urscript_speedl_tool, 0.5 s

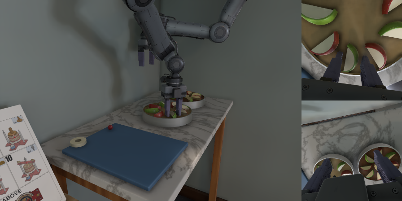R -21 121 1100, 0 100 0, 50 0 87, 94. L 96 300 812, 0 100 0, 97 0 25, 40. Base. Camera 351, 0 29 96, 100 0 0

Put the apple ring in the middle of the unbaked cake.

speedl(in_tool([0.000, 0.000, 0.000, 0.00, 0.00, 0.00]), a=5) # right
rq_move(0) # right
speedl(in_tool([-0.014, -0.047, -0.062, 0.00, 0.00, 0.00]), a=5) # left
rq_move(145) # left
set_base([0.000, 0.000, 0.000])
